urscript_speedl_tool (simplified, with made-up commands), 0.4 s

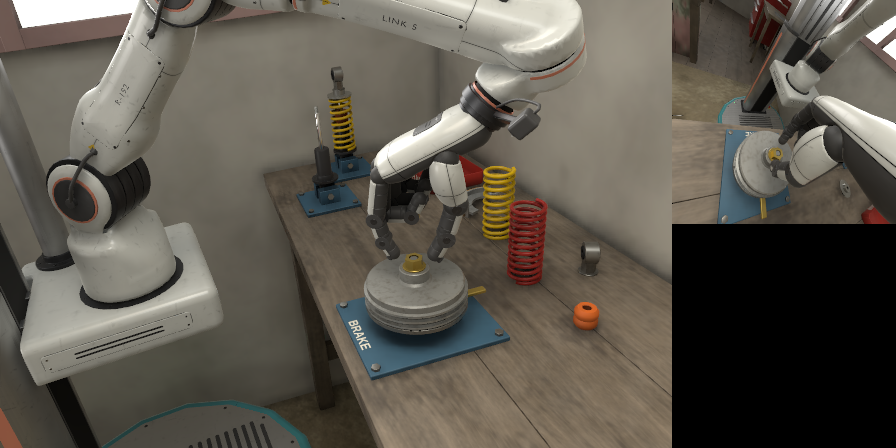R 65 367 620, -5 100 1, -96 -5 27, 19, tips 21 38 176, 25 95 178, 6 62 105, -14 57 94, -30 55 85. Base. Camera 497, -5 46 89, 99 11 0

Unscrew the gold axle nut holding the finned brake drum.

speedl(in_tool([0.001, -0.002, 0.027, 0.00, 0.00, 0.00]), a=5)
rq_move(220)
set_thumb([0.000, 0.000, 0.000])
set_index([0.004, 0.000, 0.000])
set_middle([0.000, 0.000, 0.000])
set_ring([0.000, 0.000, 0.000])
set_little([0.000, 0.000, 0.000])
set_base([0.000, 0.000, 0.000])
